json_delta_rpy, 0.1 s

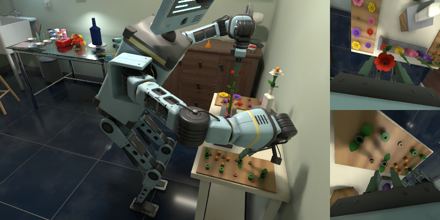R 544 -258 851, -36 23 -91, -75 -65 13, 29. L 453 118 1040, 0 0 -100, -1 -100 0, 56. Base. Camera 429 -973 1479, -25 80 -55, 95 31 1

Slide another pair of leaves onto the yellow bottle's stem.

{"right": {"position": {"x": 0.8, "y": -0.9, "z": -3.2}, "rotation": {"roll": -0.5, "pitch": 0.5, "yaw": -1.3}}, "left": {"grip": 0.47}}
